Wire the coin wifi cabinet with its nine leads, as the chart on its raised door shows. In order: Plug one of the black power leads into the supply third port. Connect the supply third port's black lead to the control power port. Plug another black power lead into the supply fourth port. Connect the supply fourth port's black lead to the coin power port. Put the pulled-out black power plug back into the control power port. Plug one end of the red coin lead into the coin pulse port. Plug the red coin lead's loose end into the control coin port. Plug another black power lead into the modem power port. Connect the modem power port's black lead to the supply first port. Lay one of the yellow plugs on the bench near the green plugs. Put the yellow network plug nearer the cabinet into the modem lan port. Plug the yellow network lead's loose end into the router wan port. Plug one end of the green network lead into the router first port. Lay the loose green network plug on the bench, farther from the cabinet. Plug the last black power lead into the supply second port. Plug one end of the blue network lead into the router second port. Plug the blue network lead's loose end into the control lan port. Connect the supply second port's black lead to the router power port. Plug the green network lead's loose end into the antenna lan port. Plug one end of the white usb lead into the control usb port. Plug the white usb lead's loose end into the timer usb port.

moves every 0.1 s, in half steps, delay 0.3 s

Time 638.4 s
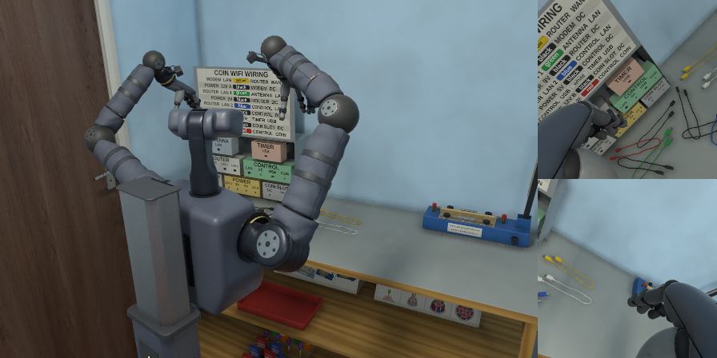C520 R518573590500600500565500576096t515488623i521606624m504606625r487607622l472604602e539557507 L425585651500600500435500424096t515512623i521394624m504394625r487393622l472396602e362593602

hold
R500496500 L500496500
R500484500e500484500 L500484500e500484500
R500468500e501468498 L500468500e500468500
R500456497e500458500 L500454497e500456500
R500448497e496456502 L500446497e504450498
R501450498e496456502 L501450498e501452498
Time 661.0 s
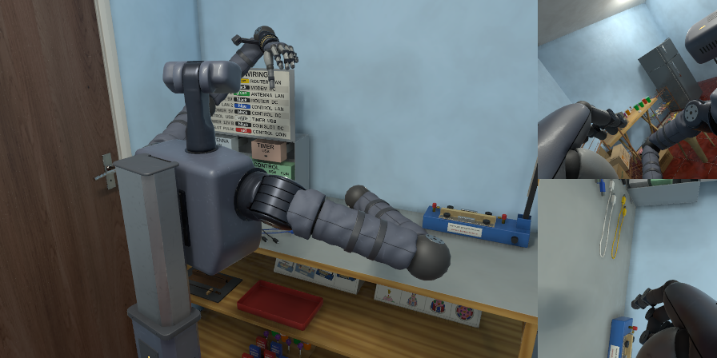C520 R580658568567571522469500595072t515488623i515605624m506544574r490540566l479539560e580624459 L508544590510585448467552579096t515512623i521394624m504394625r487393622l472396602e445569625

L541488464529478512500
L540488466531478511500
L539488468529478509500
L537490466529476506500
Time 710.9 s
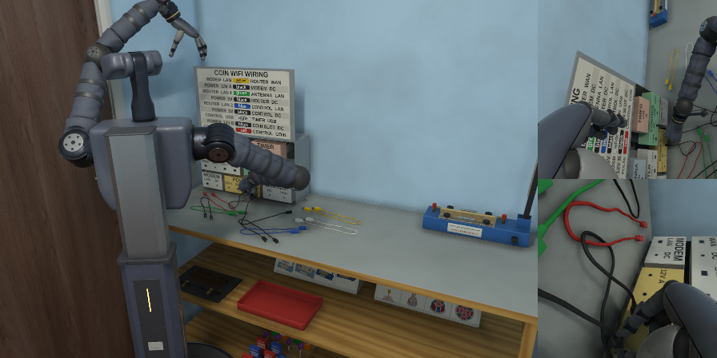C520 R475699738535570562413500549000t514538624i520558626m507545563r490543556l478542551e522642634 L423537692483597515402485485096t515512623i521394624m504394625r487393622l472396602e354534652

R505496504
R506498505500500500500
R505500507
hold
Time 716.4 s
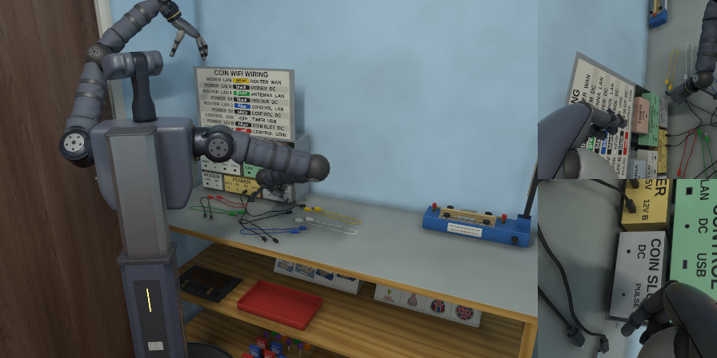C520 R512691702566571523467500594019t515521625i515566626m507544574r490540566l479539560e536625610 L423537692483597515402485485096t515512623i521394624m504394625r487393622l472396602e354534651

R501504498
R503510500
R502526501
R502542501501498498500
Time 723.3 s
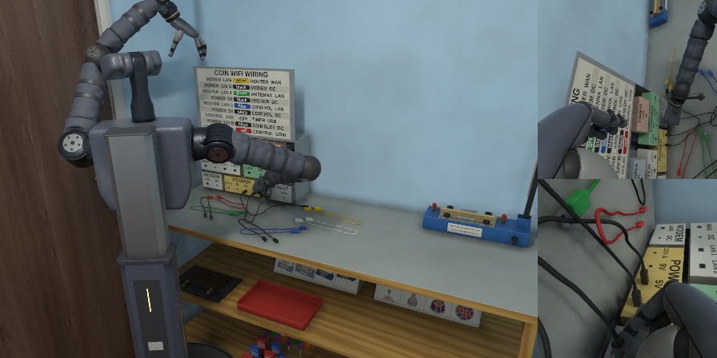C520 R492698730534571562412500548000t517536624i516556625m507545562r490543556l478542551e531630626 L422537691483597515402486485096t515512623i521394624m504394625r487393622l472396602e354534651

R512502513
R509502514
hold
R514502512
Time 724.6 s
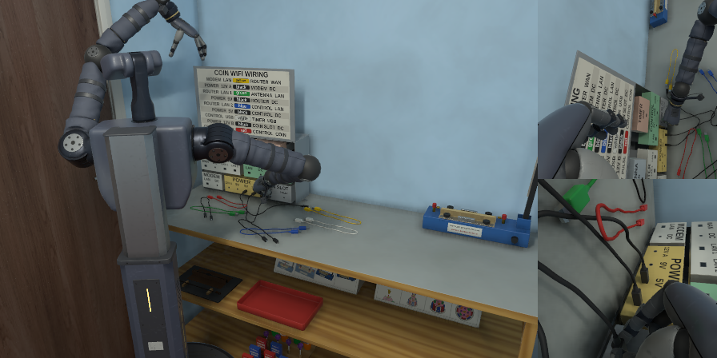C520 R492698731534571562412500548000t517536623i516556625m507545562r490543556l478542551e531631626 L422537692483597515402485485096t515512623i521394624m504394625r487393622l472396602e354534652

Rt502524490i505474488
Rt500509497i501491497
Rt500499500i500501500
Rt500498500i500502500
Rt500497500i500503500
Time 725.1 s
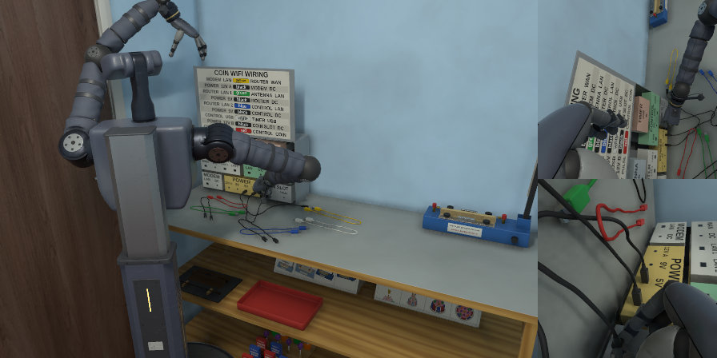C520 R492698731534571562412500548000t517535624i516556626m507545562r490543556l478542551e531631626 L422537692483597515402485485096t515512623i521394624m504394625r487393622l472396602e354534652

Rt500497500i500503500
hold
Rt500499500i499502500m500500501r500500501
R498498499t499500500m500500502r500499502l500499501
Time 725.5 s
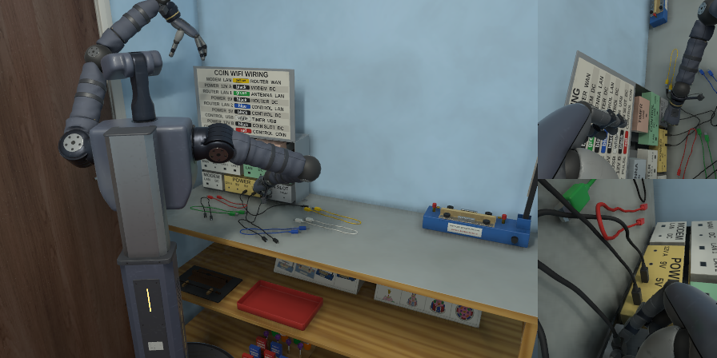C520 R492698731535571562413500548005t517532624i516559626m507545562r490543556l478542551e531631626 L422537692483597515402485485096t515512623i521394624m504394625r487393622l472396602e354534652

R497494495m500499507r500498506l500498505
R494490489i500501500m500497507r500499504l500499504
R489480480496504505500t499500501m500499507r500499506l501499506
R482468471491510508500m500500505r500499505
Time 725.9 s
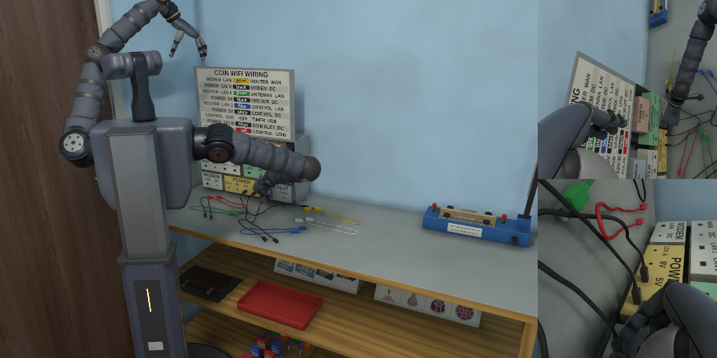C520 R492698731535571562413500548007t516531624i515562626m507544565r490542558l478540552e531631626 L422537692483597515402485485096t515512623i521394624m504394625r487393622l472396602e354534652

R484462467484518512500l501499504
R488464468478524516500
R496470468478528516500m499501502r500500501
R506474466481530515500
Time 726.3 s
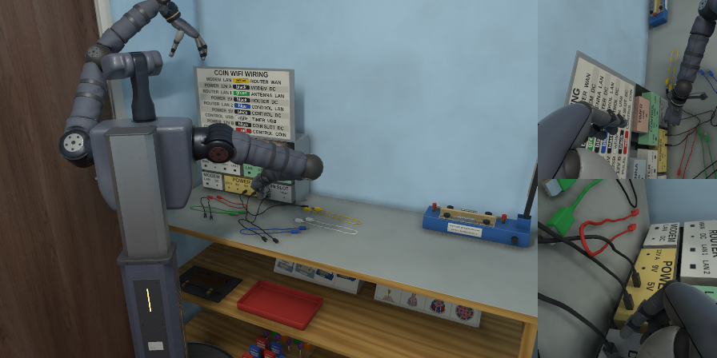C520 R489692725535576555416499555007t515531625i515563626m507543573r490540565l479539558e533627623 L423537692483597515402485485096t515512623i521394624m504394625r487393622l472396602e354534652

R520484467483532514500
R532494472485534514500
R538506477488536514500
R539518483490536512500e504490493
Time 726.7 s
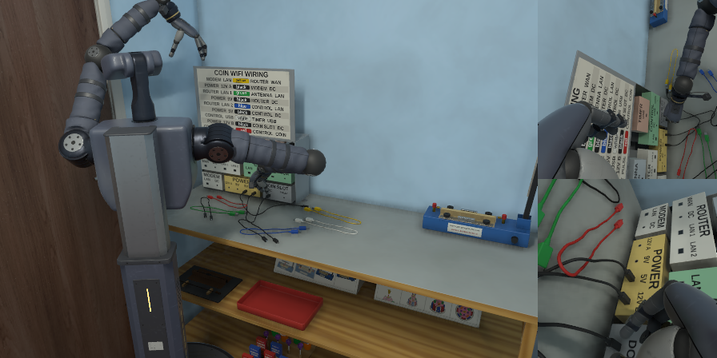C520 R491687717535587535431499572007t515531625i515563626m506544574r490540566l479539559e535623621 L422537692483597515402485485096t515512623i521394624m504394625r487393622l472396602e354534652

R533532489492536509500e498506499
R522538493495536509500e493522502
R512546495496530507500e490532502
R507546498498522506500e488532505
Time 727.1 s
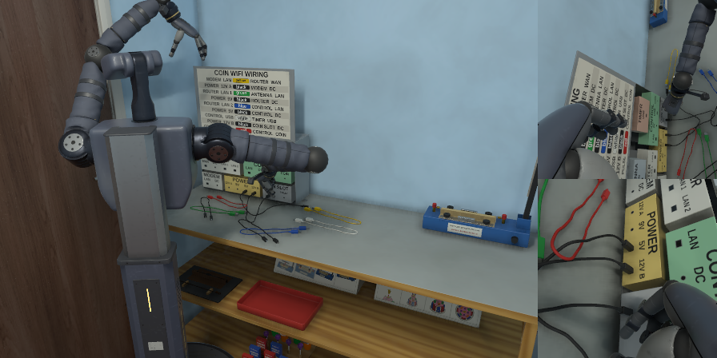C520 R499691713534592519452500588007t515531625i515563626m506544574r490540566l479539559e536621619 L423537692483597515402485485096t515512623i521394624m504394625r487393622l472396602e354534652

R501540498
R500530500
R500518500
R498508499500500500500
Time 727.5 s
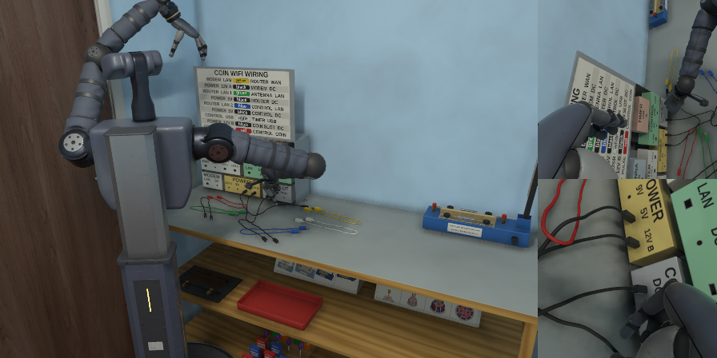C520 R500700712532594511467500595007t515531625i515563626m506544574r490540566l479539559e534627620 L423537692483597515402485485096t515512623i521394624m504394625r487393622l472396602e354533652

hold
R500500500
hold
hold
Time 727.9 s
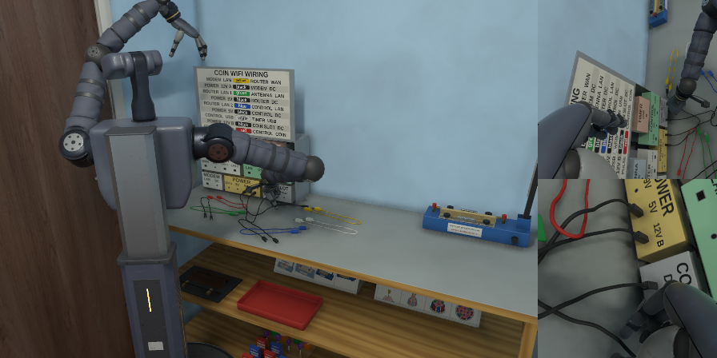C520 R500703712532594511467500595007t515531625i515563626m506544574r490540566l479539559e533629620 L422537692483597515402485485096t515512623i521394624m504394625r487393622l472396602e354533652

Rt500506500i501494500
R500500500
Rt500506500i501493500
Rt500506500i500493500
Rt500505499i501494499
Rt500506500i501494499
Rt500507499i501494498
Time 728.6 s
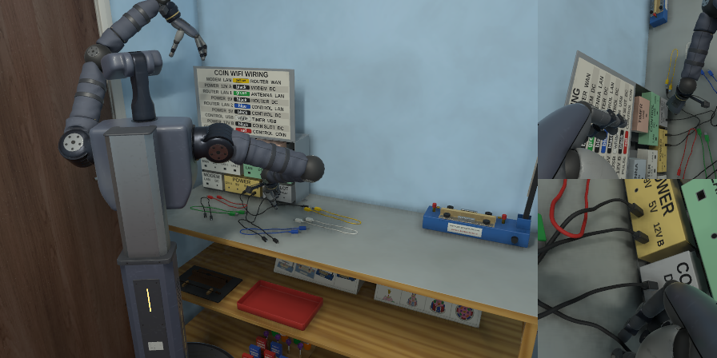C520 R500703712532594511467500595000t515537625i516556626m506544574r490540566l479539559e533629620 L422537692483597515402485485096t515512623i521394624m504394625r487393622l472396602e354533652

hold
Rt500505499i500497499
Rt500508497i501491497m500500499l500500499
Rt501513495i502486495m500500497r500500497l500500498
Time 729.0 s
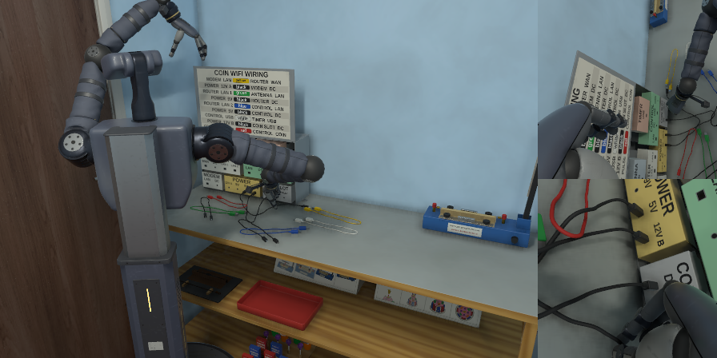C520 R500703712532594511467500595000t515541625i517553626m506544574r490540566l479539559e533629620 L422537692483597515402485485096t515512623i521394624m504394625r487393622l472396602e354533652

Rt502516493i503482493l501500497
R498500499m500500497r500500497
R498500496i503485494m501500497r500500497l501501497
R495500490m501500497
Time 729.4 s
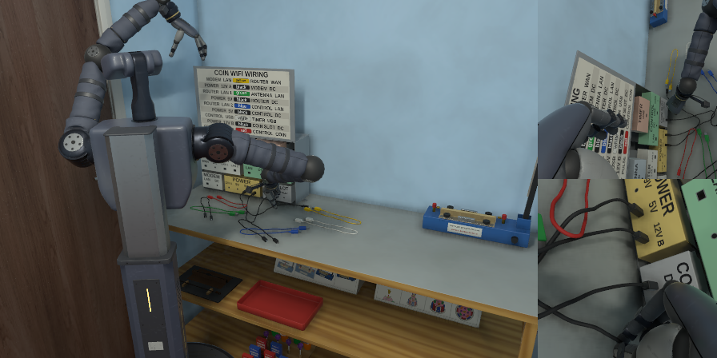C520 R500703712532594511467500595000t515542625i516552626m506544572r490540564l479539558e533629620 L422537692483597515402485485096t515512623i521394624m504394625r487393622l472396602e354533652

R492498482m500500497r500500497l500500498
R488498471m500500497r500500497l500500498
R483498459m500500497l500500498
R480500450m500500497r499501498l500501498
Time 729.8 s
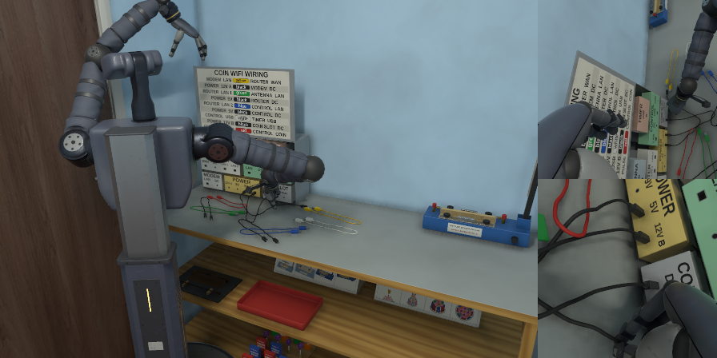C520 R500703710532594511467500595000t517543624i520552626m507544569r491540561l479540555e533628619 L423537692483597515402485485096t515512623i521394624m504394625r487393622l472396602e354533652

R479500448m500500497
R478500449r500501498l500501499
R478500449m500501498r500501499l500501499
R479500448
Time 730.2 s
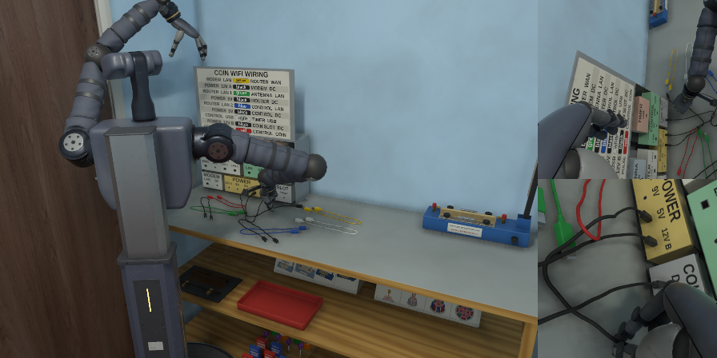C520 R496703701532594512467500595000t517543624i521552626m506544565r490541558l479540552e535625615 L422537692483597515402485485096t515512623i521394624m504394625r487393622l472396602e354533652

R479498448r500501499l500501499
R481498455r500501499
R485500466r500501499
R490502478
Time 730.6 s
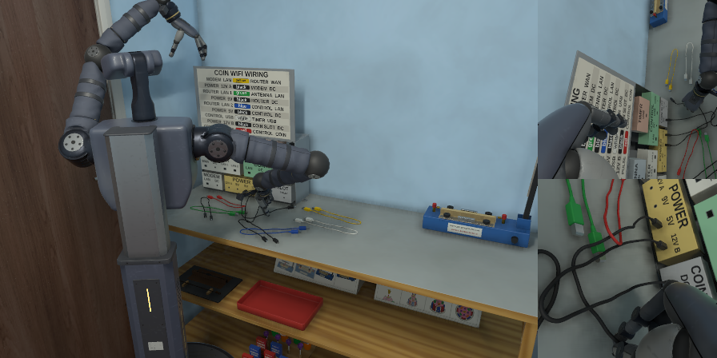C520 R491703690532594512467499594000t517543624i521552626m506545563r490541557l478541551e537621611 L422537692483597515402485485096t515512623i521394624m504394625r487393622l472396602e354533652

R495500488r499501500
R498500493
hold
hold
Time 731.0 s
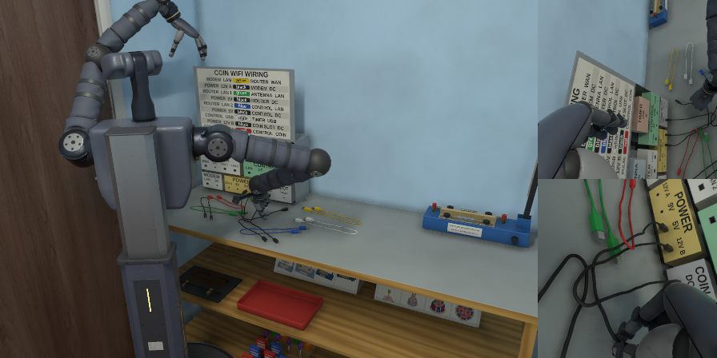C520 R489703684532594512467499595000t517543624i521552626m506545563r490542556l478542551e537620610 L422537692483597515402485485096t515512623i521394624m504394625r487393622l472396602e354533652

hold
hold
Rt499512495i498486494m500500501l500500501
Rt499500499i497496498m500499505r501498503l500500503
Rt499488500i498510500m500501507r500499505l501499505
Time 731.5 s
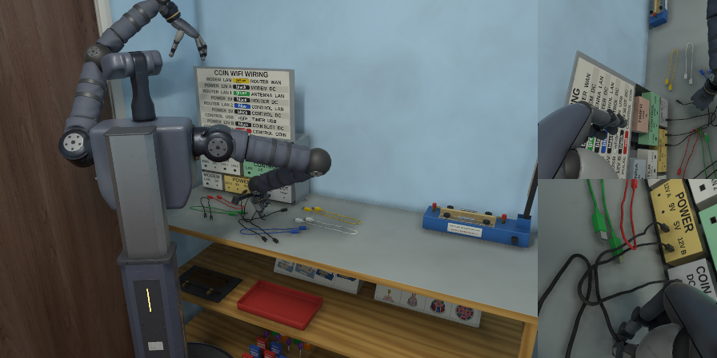C520 R489703683532594511467500595000t517543624i521552626m506545563r490543556l478542551e537620610 L422537692483597515402485485096t515512623i521394624m504394625r487393622l472396602e354533652

Rt500484500i498516500m500499509r500498506l501498504
Rt501484500i498518499m500499507l500499503
Rt500492500i498509499m500500502r500500502
Ri499502500m500500502r500500502l500500502
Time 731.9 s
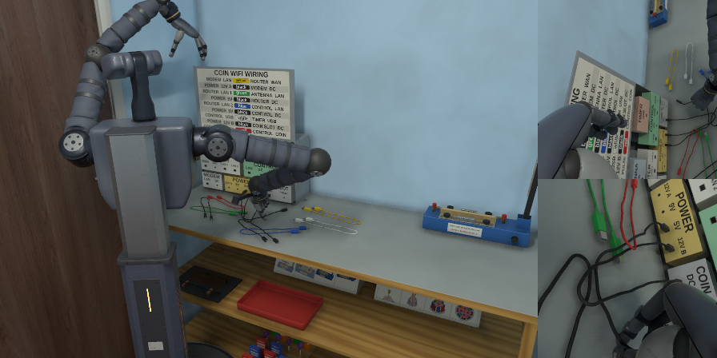C520 R489703683532594511467500595004t515533624i517559626m506545570r490541561l478541555e537620610 L422537692483597515402485485096t515512623i521394624m504394625r487393622l472396602e354533652

Rr500500502
Rt500501500r500500502
Rr500500502l500500501
R498496499
R497488497
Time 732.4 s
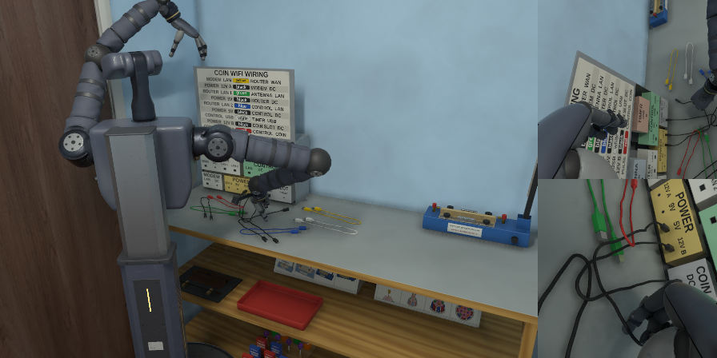C520 R489703683532594511467500595016t515525624i515568625m507544574r490541565l478540558e537620610 L422537692483597515402485485096t515512623i521394624m504394625r487393622l472396602e354533652

R494470498l501499501
R488446495
R485434495
R485434495
R490448496
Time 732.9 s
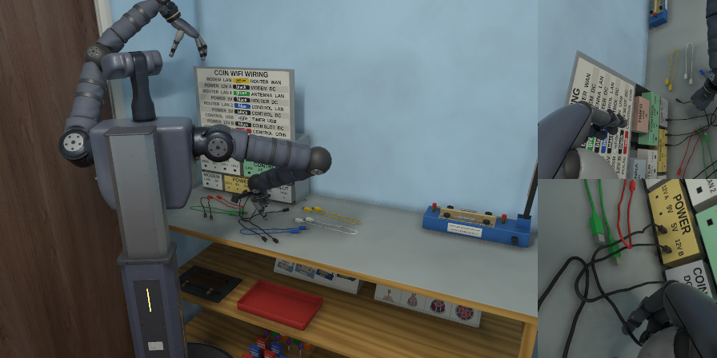C520 R488698683532594511467500595015t515526624i515568625m507544574r490541566l478540559e538615610 L423537692483597515402485485096t515512623i521394624m504394625r487393622l472396602e354533652

R494468498
R496484499
hold
hold
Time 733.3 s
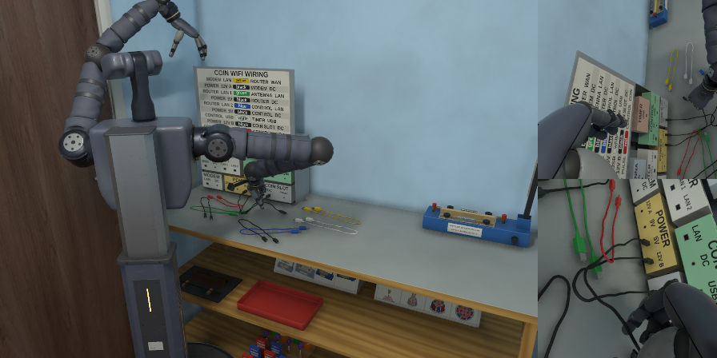C520 R485686682532594512467500595015t515526624i515568625m507544574r490541566l479539559e539609611 L422537692483597515402485485096t515512623i521394624m504394625r487393622l472396602e354533652

hold
R500506503
R500514506
R498530511
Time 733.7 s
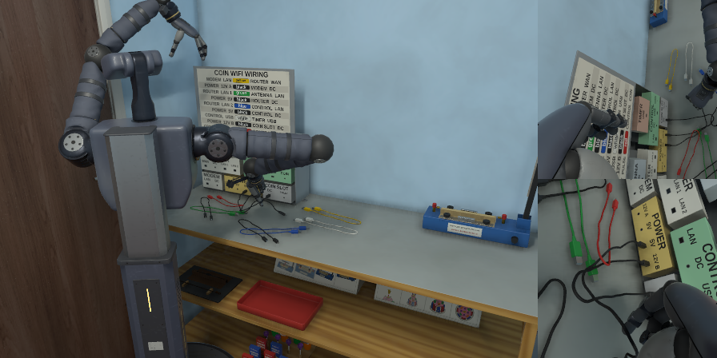C520 R485685682532594511467500595015t515526624i515568625m507544574r490541566l479539559e539608611 L423537692483597515402485485096t515512623i521394624m504394625r487393622l472396602e354533652

R498546517
R500560516
R499566513
R499554507
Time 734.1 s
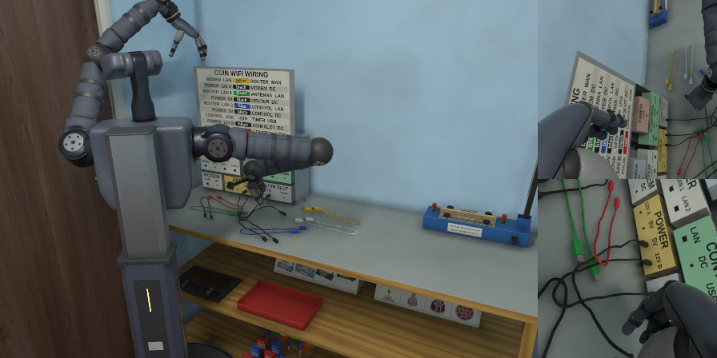C520 R485689684532594511467500595015t515526624i515568625m507544574r490541566l479539559e538616611 L422537692483597515402485485096t515512623i521394624m504394625r487393622l472396602e354533652

R500538503
R500522500
R500512500
hold
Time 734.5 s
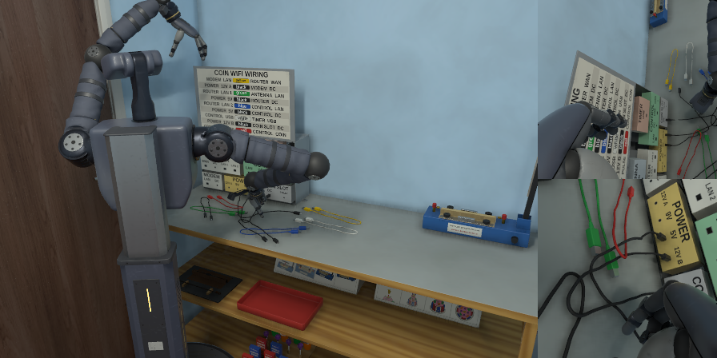C520 R485701686532594511467500595015t515526624i515568625m507544574r490541566l479539559e536625611 L423537692483597515402485485096t515512623i521394624m504394625r487393622l472396602e354533652

hold
hold
Rt500491500i500509500
Rt500483500i500517500
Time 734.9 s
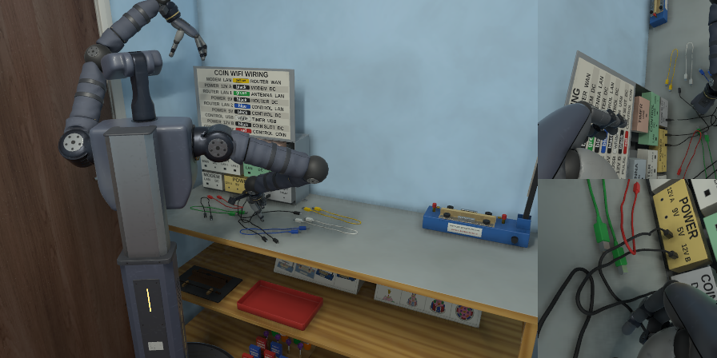C520 R485704686532594511467500595015t515526624i515568625m507544574r490541566l479539559e535626611 L422537692483597515402485485096t515512623i521394624m504394625r487393622l472396602e354533652

Rt500483500i500517500
hold
hold
hold
hold
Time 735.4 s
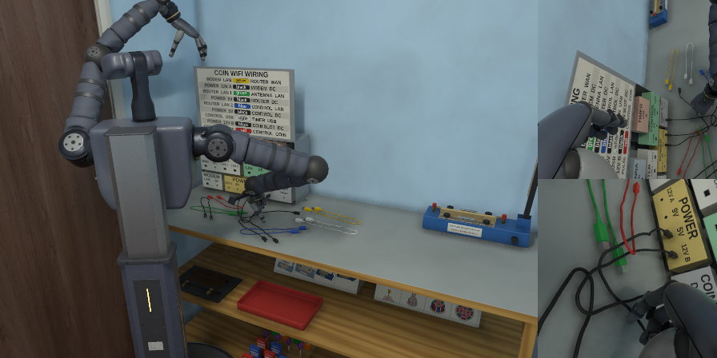C520 R485704686532594511467500595041t515509624i515586625m506544574r490541566l479539559e535626611 L422537692483597515402485485096t515512623i521394624m504394625r487393622l472396602e354533652

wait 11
R498498499
R498496499
R500488500
R500480500
R500464500
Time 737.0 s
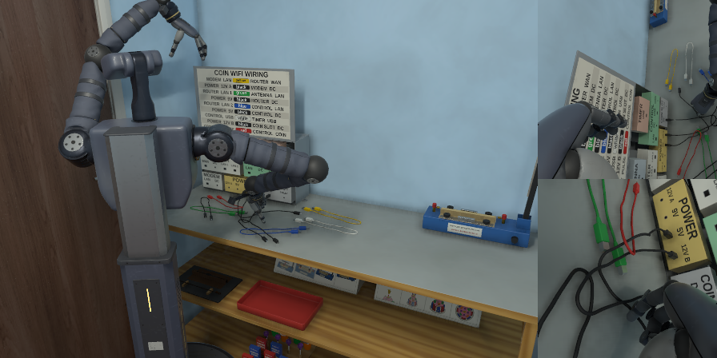C520 R485703686532594511467500595043t515507624i515586625m506544574r490541566l479539559e535626611 L422537692483597515402485485096t515512623i521394624m504394625r487393622l472396602e354533652

R500448500
R500436500
R500432500
R498444499
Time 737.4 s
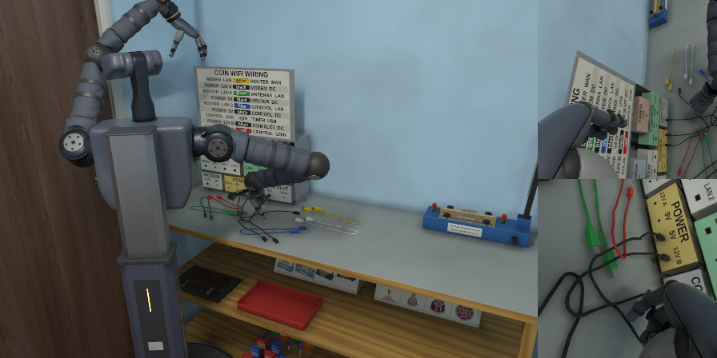C520 R485696686532594512467500595043t515507624i515587625m506544574r490541566l479539559e537621611 L423537692483597515402485485096t515512623i521394624m504394625r487393622l472396602e354533652

R498464499
R500482500
hold
hold
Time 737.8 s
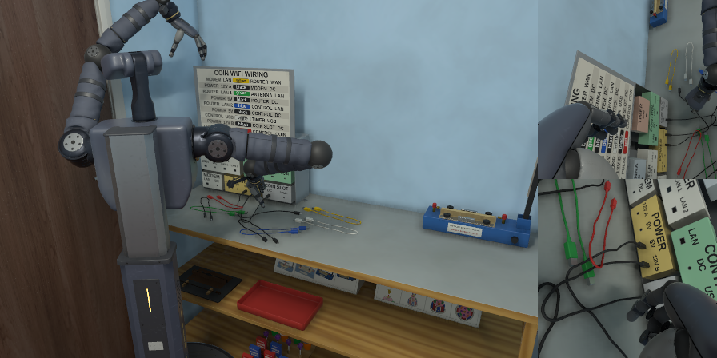C520 R485684686532594512467500594043t515507624i515587625m506544574r490541566l479539559e539612611 L422537692483597515402485485096t515512623i521394624m504394625r487393622l472396602e354533652

hold
R505500504t500510500i500492500
R512500508500502500500t500514500i500488500
R527498515500506497500i500488500
R540498521501512493500t500510500i500488500
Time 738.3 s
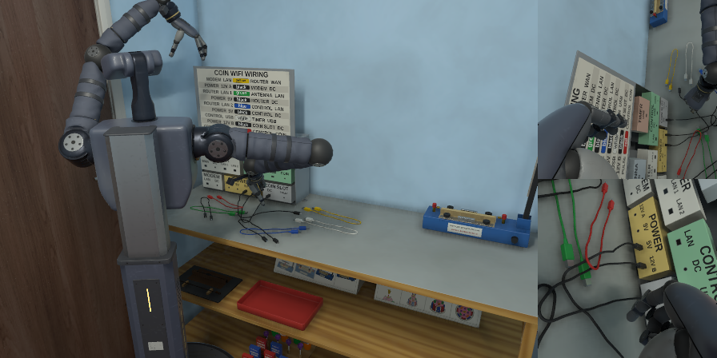C520 R485684686532594511467500595040t515509624i515585625m506544574r490541566l479539559e539612611 L422537692483597515402485485096t515512623i521394624m504394625r487393622l472396602e354533652

R546498524501522487500t500508500i500494500
R546500527500530484500t500506500i500494500
R544500528500534484500t500502500i500496500e487554518
R544500528500536482500e483558525
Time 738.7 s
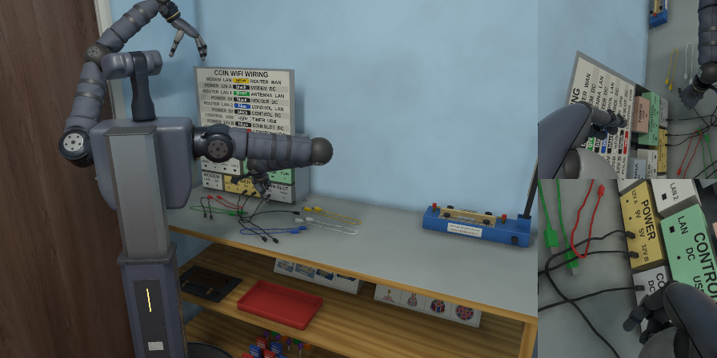C520 R493683690538592508476501597018t515524624i515570626m507544574r490541566l479539559e539613612 L423537692483597515402485485096t515512623i521394624m504394625r487393622l472396602e354533652

R546502527499536480500t501506499i501492498m500500498r500500499l500500499e479558530
R547502528497536482500t500502499i500497499m499500500r500499500l501500500
R547502528497534482500t500500501i500501500
R546504529496534480500t499498501m500500501r500500501l500500501
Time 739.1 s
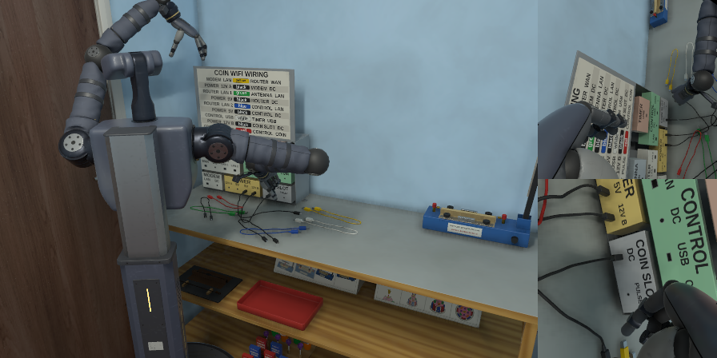C520 R503683696550587497503502600012t515527624i515565625m507544574r490541566l479539559e535624617 L422537692483597515402485485096t515512623i521394624m504394625r487393622l472396602e354534651

R547510528497534479500t500499501
R544514525497534479500
R537522519497532482500
R528528514498526485500
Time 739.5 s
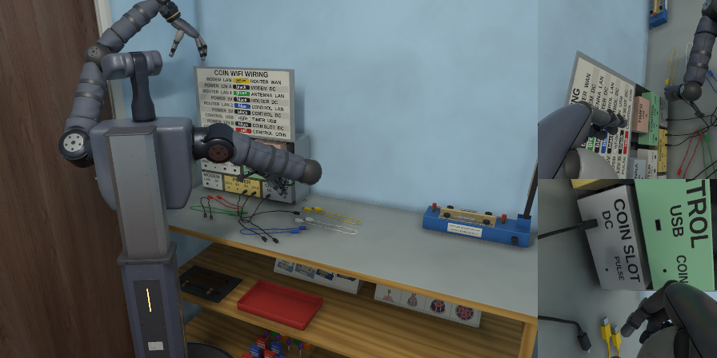C520 R514684701558579480528503596012t515527625i515565625m506544574r490540566l479539560e529635624 L422537692483597515402485485096t515512623i521394624m504394625r487393622l472396602e354534651

R515526507498518487500
R504518501498512490500
hold
R500502500
